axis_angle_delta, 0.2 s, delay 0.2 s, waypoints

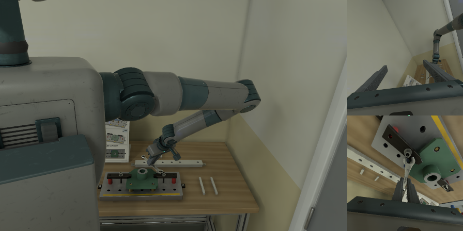R 448 -462 93, 53 11 -84, -20 98 0, 12. L 597 49 616, 4 -100 -7, -94 -1 -35, 128. Base. Camera -497 -53 805, 80 -44 -41, -46 -89 6

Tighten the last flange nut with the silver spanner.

right position: -0.3 0.6 0.0; rotation: 0.04 0.03 1.00 4.1; gripper: 0.0
left position: -0.1 0.0 0.0; rotation: -0.64 -0.74 0.20 0.1
base: 0.0 0.0 -0.1
